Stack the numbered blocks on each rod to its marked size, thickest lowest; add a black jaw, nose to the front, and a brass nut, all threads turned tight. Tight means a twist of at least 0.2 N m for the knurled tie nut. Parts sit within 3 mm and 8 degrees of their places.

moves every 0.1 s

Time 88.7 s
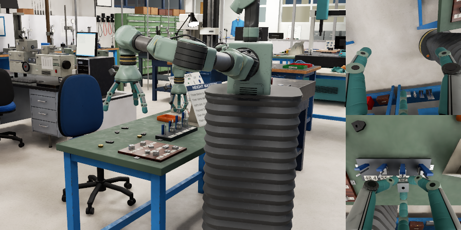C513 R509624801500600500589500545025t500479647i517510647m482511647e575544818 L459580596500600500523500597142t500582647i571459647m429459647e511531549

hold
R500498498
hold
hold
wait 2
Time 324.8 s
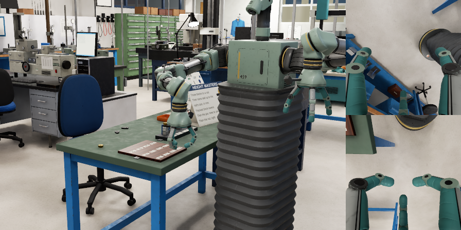C513 R505627626500600501547501412043t500470632i525515633m475515632e491565696 L612580574500600500427500568142t500582647i571459647m429459647e678532597

R482503538500496500500
R476504549500495500500
R472505557500494500500
R470506562500493499500
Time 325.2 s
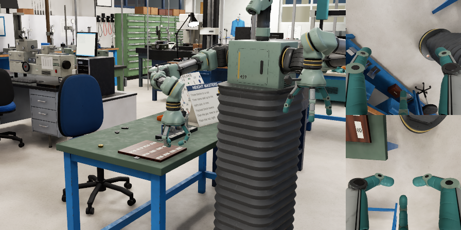C513 R499628638499600500550501414044t500470632i526515633m474515632e483566709 L612580574500600500427500568142t500582647i571459647m429459647e678532597

R469506564500493499500
R469506565500493500500
R469506565500493500500
R469506565500493500500
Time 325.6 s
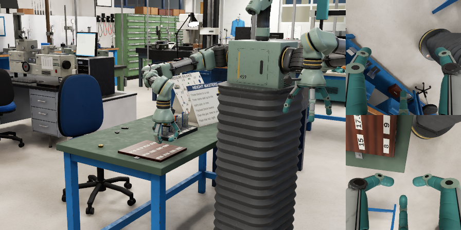C513 R489631657500600500557500418044t500470632i526515633m474515632e475567729 L612580574500600500427500568142t500582647i571459647m429459647e678532597

R468506565501493500500
R468506565500493500500
R468506565501493500500
R468506565500493500500
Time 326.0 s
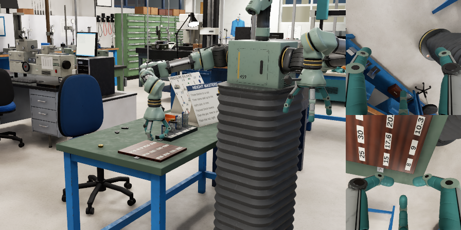C513 R478633681500600500564500423044t500470632i526515633m474515632e471565750 L612580574500600500427500568142t500582647i571459647m429459647e678532597

R468506565500493500500
R469506565500493500500
R469506565500493500500
R468506565500493500500
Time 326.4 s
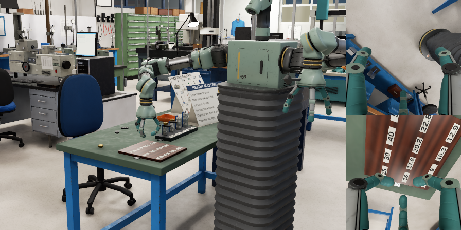C513 R467636701500600500570500428044t500470632i526515633m474515632e473563770 L612580574500600500427500568142t500582647i571459647m429459647e678532597

R468506565500493500500
R468506565500492500500
R469506564500492500500
R469506564500493500500
